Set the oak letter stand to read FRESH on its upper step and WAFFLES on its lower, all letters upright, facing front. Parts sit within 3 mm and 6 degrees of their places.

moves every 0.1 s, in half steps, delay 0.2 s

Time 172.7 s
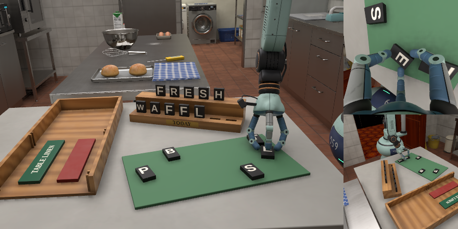C522 R563613464489587452519549585047t500468646i527514646m473515646e583473485

Ri500503501
R500504498500500500500i500504501
Rt500504500i496501501m503500501
R498502498i496500501
R498500498t500504501m503500501
Rt500499500i499501500m501501500
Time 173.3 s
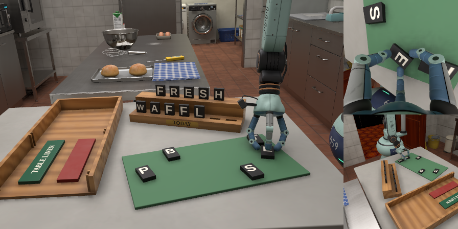C522 R563614464489587453519549585045t500469646i527513646m474514646e583473485

Rt500499500
Rt500501500i498501500m502500500
hold
R500498500m503500500
R500492498i497501500
R499482496502500500500m503500500
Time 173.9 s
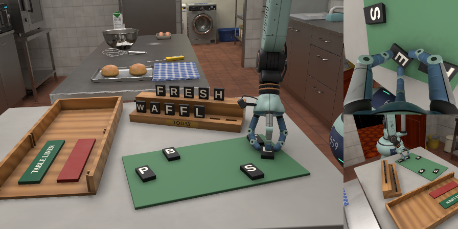C522 R563613464489587453519549585040t500473647i525513647m475513647e583473485

R495470493504500499500m504500500
R475466491510500497500i496499499
R455466488521500495500m504499499
R466470480531500492500
